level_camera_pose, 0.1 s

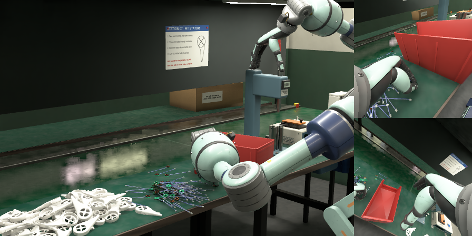R 295 169 1652, 0 100 0, -68 0 73, 96, tips 15 -12 123, 21 106 124, 4 106 125, -13 107 122. L 122 524 1537, 35 92 14, 38 0 -93, 0, tips 15 -38 123, 17 -53 125, 7 -44 66, -10 -42 58. Camera 539, 0 20 98, 100 0 0
R574542663500600500432500573096t500500500i500500500m500500500r500500500 L531631634535592514538500407000t500500500i500500500m500500500r500500500

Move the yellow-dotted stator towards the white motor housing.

L531631634535592514538500407006t500508501i499490501m500501507r500502507
